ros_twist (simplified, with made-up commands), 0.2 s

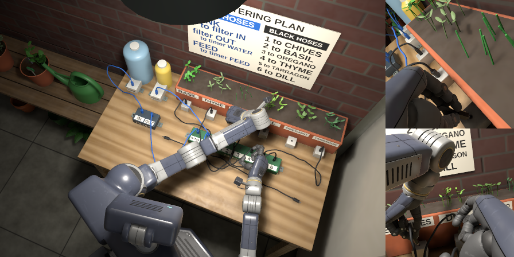R 560 86 1000, 26 81 -52, 91 -2 42, 26, tips 17 19 106, 16 75 107, 6 43 75, -10 40 66, -22 39 60. L 651 247 940, 12 3 -99, 23 -97 0, 0, tips 14 -39 124, 24 -53 126, 6 -50 125, -10 -41 60, -22 -41 54. Base. Camera 61 -193 2372, 26 34 -91, 77 -63 -2

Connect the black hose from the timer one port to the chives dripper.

right_twist: {linear: {x: 0.000, y: 0.000, z: 0.000}, angular: {x: 0.00, y: 0.00, z: 0.00}}
right_gripper: {position: 0.026}
right_thumb: {thumb_x: 0.000, thumb_y: 0.000, thumb_z: 0.000}
right_index: {index_x: 0.000, index_y: 0.000, index_z: 0.000}
right_middle: {middle_x: 0.000, middle_y: 0.000, middle_z: 0.000}
right_ring: {ring_x: 0.000, ring_y: 0.000, ring_z: 0.000}
right_little: {little_x: 0.000, little_y: 0.000, little_z: 0.000}
left_twist: {linear: {x: 0.004, y: 0.001, z: -0.017}, angular: {x: 0.00, y: 0.00, z: 0.00}}
left_gripper: {position: 0.001}
left_thumb: {thumb_x: 0.000, thumb_y: 0.000, thumb_z: 0.000}
left_index: {index_x: 0.000, index_y: 0.000, index_z: 0.000}
left_middle: {middle_x: 0.000, middle_y: 0.000, middle_z: 0.000}
left_ring: {ring_x: 0.000, ring_y: 0.000, ring_z: 0.000}
left_little: {little_x: 0.000, little_y: 0.000, little_z: 0.000}
cmd_vel: {linear: {x: 0.000, y: 0.000}, angular: {z: 0.00}}
